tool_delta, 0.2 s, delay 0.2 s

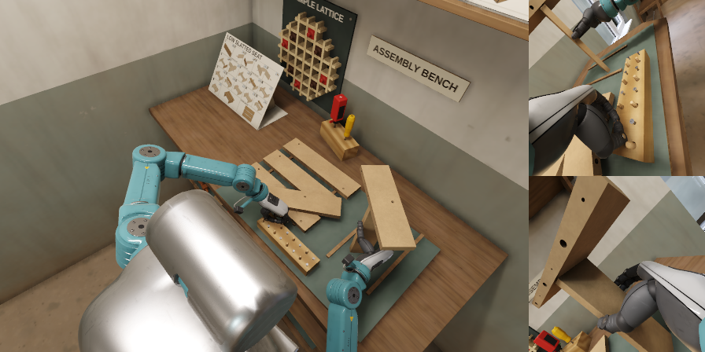R 316 776 461, 6 0 100, 100 0 -6, 59, tips 15 9 124, 24 83 125, 7 83 125. L 38 917 560, 1 100 0, -98 1 21, 0, tips 18 -37 106, 19 -54 106, 6 -43 65. Base. Camera 959, 0 77 64, 100 0 0

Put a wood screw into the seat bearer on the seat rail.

R499500500500500500485t501540491i498479497m499480496 L500500495500500500500t501498499i500501500m500499499 B500500500
